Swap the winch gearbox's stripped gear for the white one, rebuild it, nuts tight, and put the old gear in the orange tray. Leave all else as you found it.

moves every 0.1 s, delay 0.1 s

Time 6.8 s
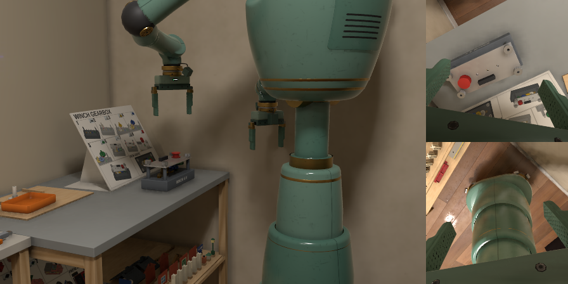C509 R548569644501600500588499547110e614502617 L466535629500600500411500454110e449466559

R500522500e500520501 Le494511500
R500521500e500520501 Le495512500
R500519500e500520500 Le495511500
R500518500e500520500 Le495511501
R500520500e500520500 Le495511501
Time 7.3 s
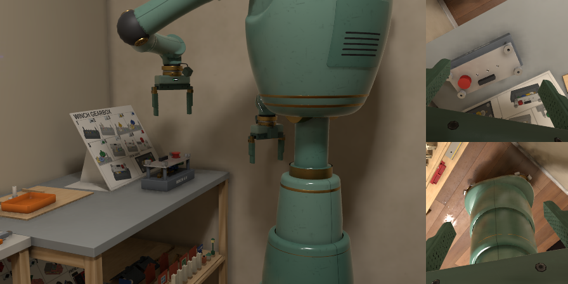C509 R548580644501600500588499547110e614513618 L466535629500600500411500453110e446472559

R501520500e500520500 Le495511501
R500519500e500520500 Le495510501
R500519500e500520500 Le495510502
R500519500e500520500 Le495511502
R501519499e501521500 Le495511502
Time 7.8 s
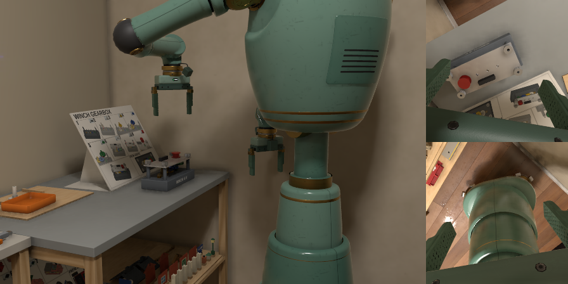C509 R548590644501600500588499547110e614522618 L466535629500600500411500454110e444476559

R501521499e501521501 Le495511502
R500520500e500521501 Le495511502
R500520500e499521500 Le495510503
R500520500e500521500 Le495510503
R500521500e500521501 L501500499e495510503
